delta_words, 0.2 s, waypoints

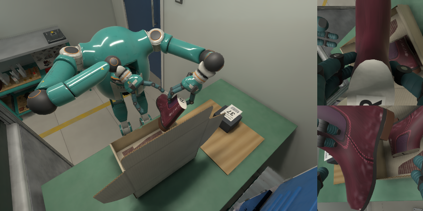R -49 534 504, 68 67 -30, -72 53 -45, 122, tips 0 -70 145, 12 69 147, -12 69 147. L 64 522 477, -57 81 -11, 82 57 -8, 43, tips 0 33 145, 12 -25 146, -12 -29 146. Base. Camera 808, -2 75 66, 100 3 0

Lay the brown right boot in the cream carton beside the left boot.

R left 1 up 3 away 5 tipnear 4 ccw 4 open 1t500500500i500500500m500500500 L left 4 up 1 near 2 tipaway 0 close 15t500476493i500516495m500519494 B499500500
